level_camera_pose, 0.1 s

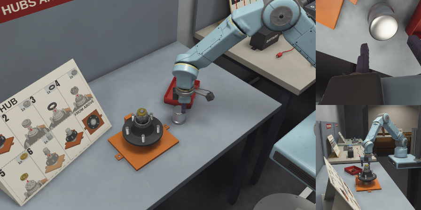R 97 805 822, 1 100 0, 4 0 100, 65. Base. Camera 1755, 0 69 72, 100 0 0
R524701456501600500504500600065 B500500500

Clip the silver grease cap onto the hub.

R523704456501600500504500600065
